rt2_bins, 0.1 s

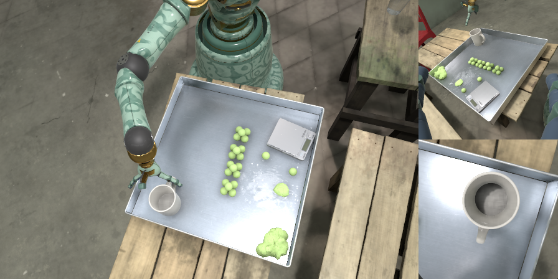R 517 -503 180, 36 -19 -91, -46 -89 0, 83, tips 0 -67 84, 0 67 86. L 406 181 411, -1 -96 -28, -94 10 -33, 83, tips 0 50 96, 0 -49 97. Camera 801 -388 982, -39 8 -92, 45 89 -11

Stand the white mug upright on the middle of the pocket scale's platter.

0 129 127 125 128 130 127 0 128 128 128 128 128 128 128 128 128 128 128 128 0 128 128 128 128 128 128
